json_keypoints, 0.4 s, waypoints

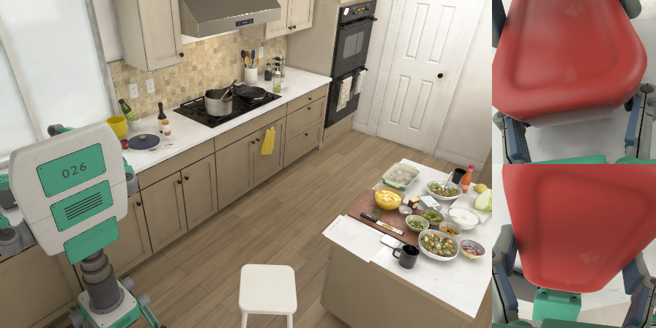R 651 -151 247, -15 30 -94, -89 -46 0, 98. L 631 -115 210, 41 -81 -42, -89 -46 1, 78. Base. Camera -1477 385 1427, 58 -61 -54, -73 -68 0
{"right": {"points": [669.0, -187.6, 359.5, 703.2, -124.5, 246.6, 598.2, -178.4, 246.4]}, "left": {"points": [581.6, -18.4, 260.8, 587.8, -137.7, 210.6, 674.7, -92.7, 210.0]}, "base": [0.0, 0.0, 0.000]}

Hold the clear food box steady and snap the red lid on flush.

{"right": {"points": [668.8, -187.5, 359.9, 698.9, -126.6, 247.0, 602.4, -176.1, 246.7]}, "left": {"points": [582.5, -18.4, 260.1, 589.1, -136.4, 209.3, 672.4, -95.1, 209.3]}, "base": [0.2, 0.0, 0.001]}
